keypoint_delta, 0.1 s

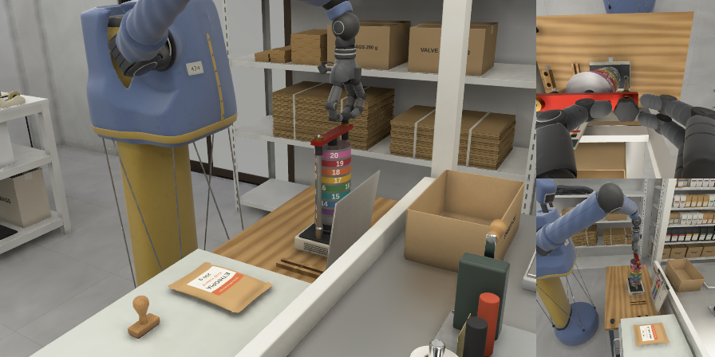R 207 425 1570, 0 100 0, 62 1 78, 39, tips 0 -31 158, 15 30 160, -15 30 160. Base. Camera 1556, -1 36 93, 100 4 0

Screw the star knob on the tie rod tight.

R500500499521501486480500516t500500500i500500500m500500500 B500500500
